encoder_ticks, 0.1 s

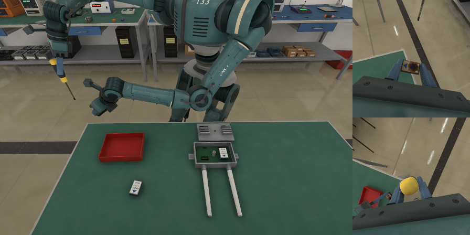R joints 106 52 -108 93 -97 71 -127, 566 -306 246, 35 -7 -93, -19 -98 1, 33. L joints 41 -6 -42 70 -134 68 -33, 518 -148 98, 17 -65 -74, -96 -27 1, 45. Torso joints 442. Base. Camera 687 501 591, -51 -52 -69, -71 70 -1
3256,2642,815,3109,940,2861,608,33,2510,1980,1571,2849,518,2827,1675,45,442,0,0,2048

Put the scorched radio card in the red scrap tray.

3257,2643,815,3110,940,2861,608,0,2505,2028,1587,2871,575,2847,1619,35,442,0,0,2048
